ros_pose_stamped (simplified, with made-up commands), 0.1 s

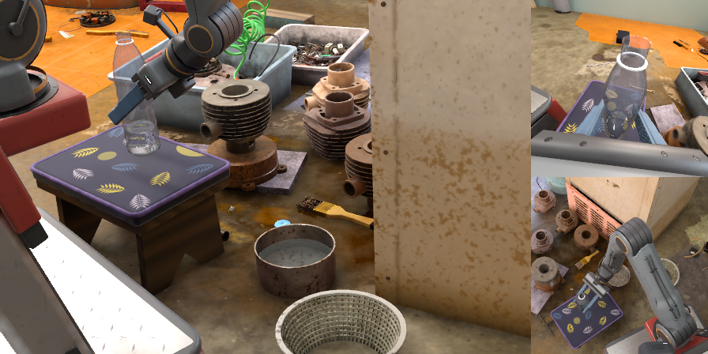R 511 278 284, -24 73 -64, 95 31 0, 60. Camera -166 -1045 898, 52 71 -47, 78 -62 -8
pose: {position: {x: 0.5113, y: 0.2776, z: 0.2838}, orientation: {x: -0.531, y: -0.734, z: -0.247, w: 0.345}}
gripper: {position: 0.0601}

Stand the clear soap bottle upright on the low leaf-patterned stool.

pose: {position: {x: 0.5113, y: 0.2799, z: 0.2776}, orientation: {x: -0.531, y: -0.733, z: -0.247, w: 0.345}}
gripper: {position: 0.0575}
